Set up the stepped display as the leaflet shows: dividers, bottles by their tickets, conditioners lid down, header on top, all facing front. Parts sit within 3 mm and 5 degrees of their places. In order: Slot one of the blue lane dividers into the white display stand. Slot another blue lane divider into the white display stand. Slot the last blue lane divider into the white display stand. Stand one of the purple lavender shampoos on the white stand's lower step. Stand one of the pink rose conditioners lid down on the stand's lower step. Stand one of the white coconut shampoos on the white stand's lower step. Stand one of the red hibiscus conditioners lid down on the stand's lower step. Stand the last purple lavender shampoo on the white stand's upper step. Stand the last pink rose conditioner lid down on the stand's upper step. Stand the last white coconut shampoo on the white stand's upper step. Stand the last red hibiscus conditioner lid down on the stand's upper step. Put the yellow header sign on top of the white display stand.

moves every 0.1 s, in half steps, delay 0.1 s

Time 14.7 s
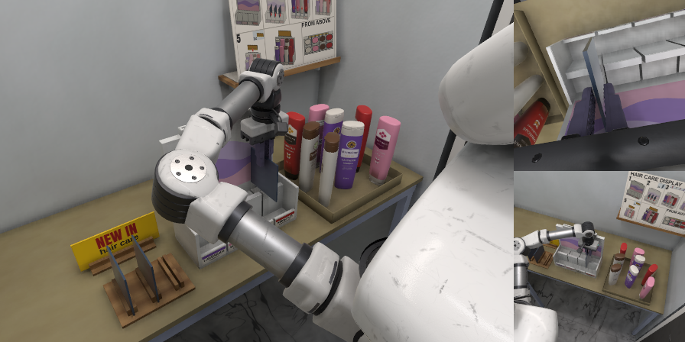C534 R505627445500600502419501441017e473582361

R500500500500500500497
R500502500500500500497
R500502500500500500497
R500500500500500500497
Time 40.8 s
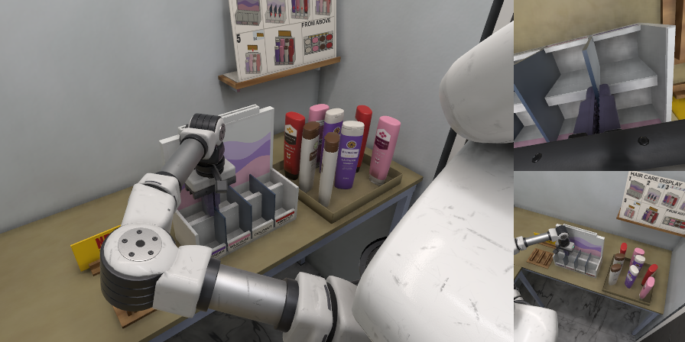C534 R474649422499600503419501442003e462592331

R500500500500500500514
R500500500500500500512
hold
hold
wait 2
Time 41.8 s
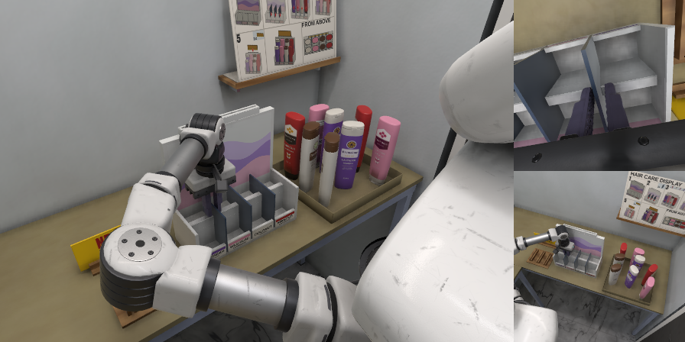C534 R474648422499600503419501442015e462592331

R498458499
R500466500
R500480500
R500492500
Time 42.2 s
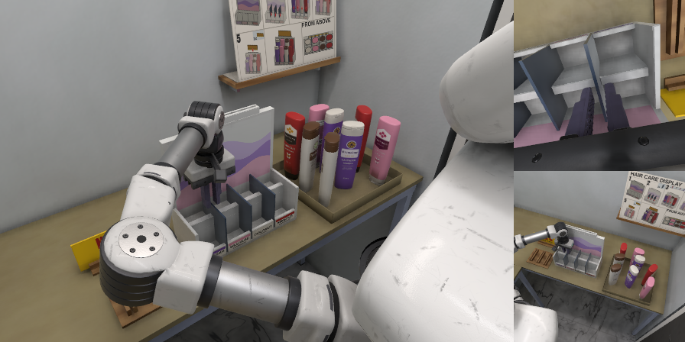C534 R474640422499600504419501442015e463588331

hold
hold
R500498500
R500488500e501486498
R500470500e501470498
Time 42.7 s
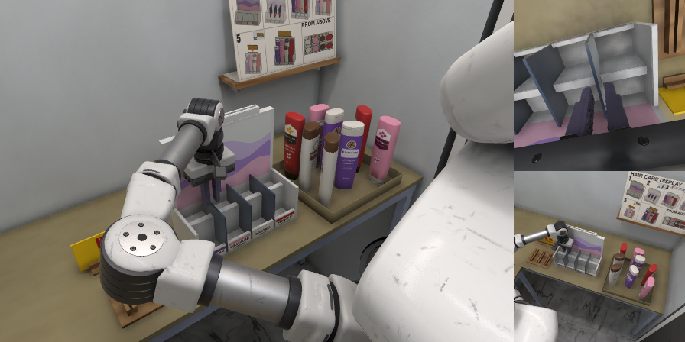C534 R474639422499600504419501442015e463587331

R500452500e501456498
R500446500e501452498
R500450500e501454498
R500458500e500458500
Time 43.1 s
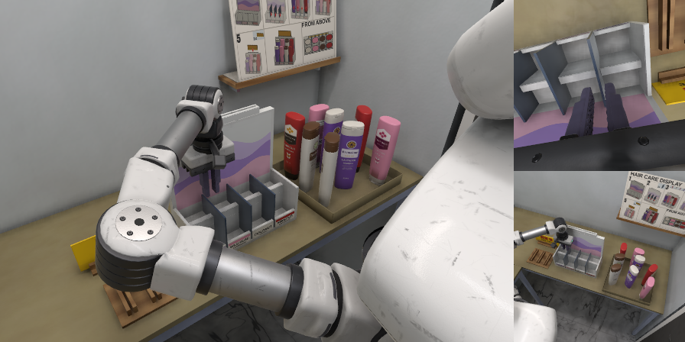C534 R474631422499600504419501442015e463580331

R500460500e498460499
R500458500e498456499
R500462500e499456497
R500476500e499468497
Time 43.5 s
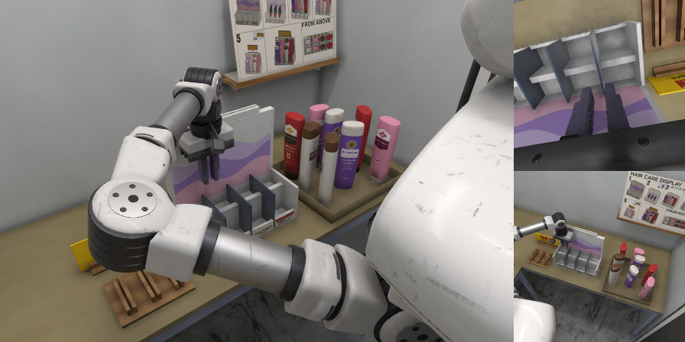C534 R474623422499600504419501442015e463572331

hold
R500500500
hold
hold
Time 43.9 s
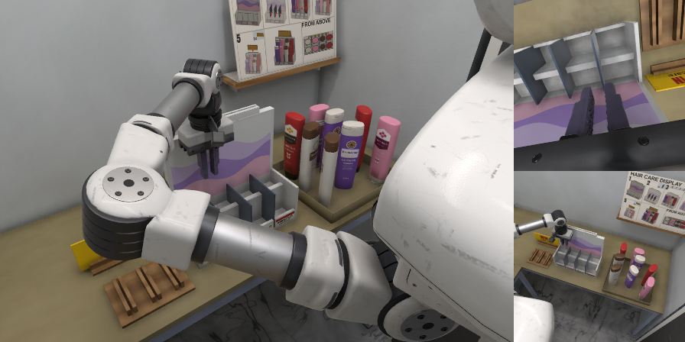C534 R474620422499600504419501442015e463568331

hold
R504488501
R512476507500502500500
R535466521500508500500
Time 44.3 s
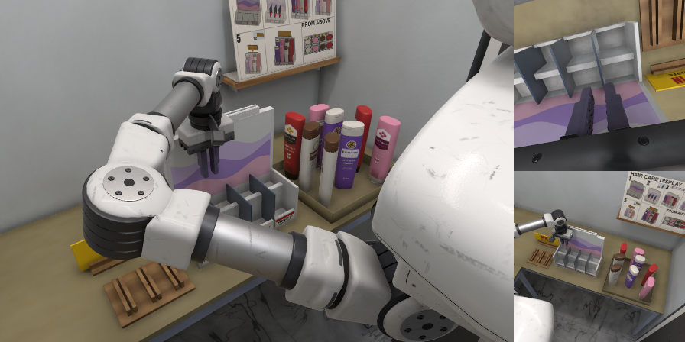C534 R475617422499600504419501442015e463567331

R561464537500514500500
R583472552500518500500
R595482559500520500500
R601490561498520499500
